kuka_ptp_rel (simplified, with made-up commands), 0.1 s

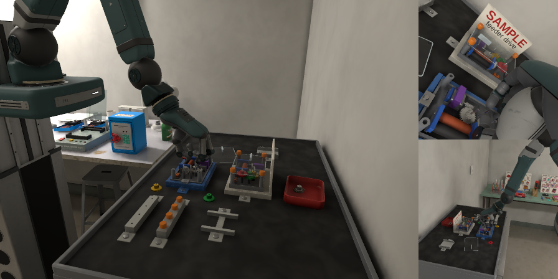R joints 12 34 127 -18 0, 539 -83 44, 0 0 -100, 98 -20 0, 3, tips 18 34 106, 18 61 108, 6 43 74. Torso joints 788. Base. Camera 711 -655 315, -21 92 -33, 97 23 1

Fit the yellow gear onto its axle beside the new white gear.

PTP_REL {A1 0.61, A2 -1.11, A3 0.91, A4 0.29, A5 -1.56}
